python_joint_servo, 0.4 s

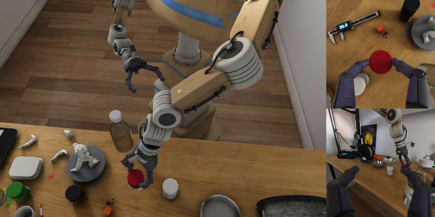R joints 16 13 -48 90 -29 9 108, 339 109 220, 23 97 0, 97 -23 0, 100, tips 0 -58 146, 0 58 146. L joints 88 28 -124 64 -37 -3 -141, 577 325 122, 42 -2 -91, -4 -100 0, 45, tips 0 31 145, 0 -30 146. Torso joints 640. Camera 682 577 882, -38 -43 -82, -74 67 0
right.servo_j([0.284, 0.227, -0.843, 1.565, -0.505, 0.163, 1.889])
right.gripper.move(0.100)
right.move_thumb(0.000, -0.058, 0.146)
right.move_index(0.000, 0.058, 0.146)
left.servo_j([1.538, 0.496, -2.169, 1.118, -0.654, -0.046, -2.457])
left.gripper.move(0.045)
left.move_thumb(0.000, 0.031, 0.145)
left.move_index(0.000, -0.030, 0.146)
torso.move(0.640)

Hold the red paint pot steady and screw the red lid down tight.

right.servo_j([0.284, 0.228, -0.843, 1.565, -0.505, 0.164, 1.888])
right.move_thumb(0.000, -0.059, 0.146)
left.servo_j([1.376, 0.364, -2.195, 0.755, -0.551, 0.088, -2.511])
left.gripper.move(0.031)
left.move_thumb(0.000, -0.003, 0.131)
left.move_index(0.000, 0.019, 0.120)
